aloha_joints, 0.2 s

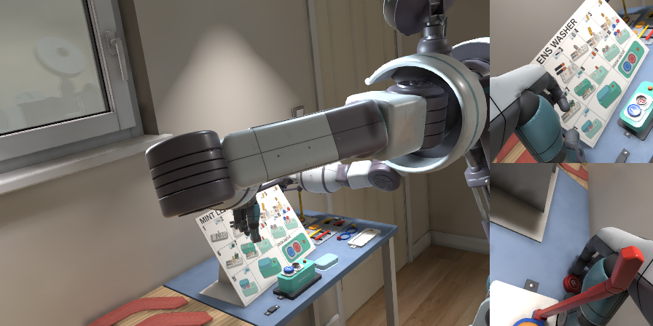R joints 60 17 -25 49 66 -73 -79, 847 -177 2, 10 2 -100, 20 98 3, 22, tips 24 29 133, 25 88 136, 9 54 93. L joints 113 77 -118 136 48 -47 49, 508 250 219, 0 0 -100, -90 43 0, 20, tips 24 -30 133, 25 -86 135, 9 -54 93. Torso joints 533. Base. Camera -361 1078 740, 69 -68 -24, -72 -68 -14
[1.969, 1.337, -2.064, 2.370, 0.840, -0.816, 0.860, 0.17, 0.024, -0.030, 0.133, 0.025, -0.086, 0.135, 0.009, -0.054, 0.093, 1.046, 0.293, -0.444, 0.861, 1.152, -1.282, -1.383, 0.18, 0.024, 0.029, 0.133, 0.025, 0.088, 0.136, 0.009, 0.054, 0.093, 0.533, 0.000, 0.000, 0.000]

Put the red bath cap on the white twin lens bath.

[1.969, 1.337, -2.064, 2.370, 0.841, -0.816, 0.860, 0.16, 0.024, -0.030, 0.133, 0.025, -0.086, 0.136, 0.009, -0.054, 0.092, 1.043, 0.292, -0.441, 0.859, 1.154, -1.277, -1.384, 0.18, 0.024, 0.029, 0.133, 0.025, 0.088, 0.135, 0.009, 0.054, 0.093, 0.533, 0.000, 0.000, 0.000]
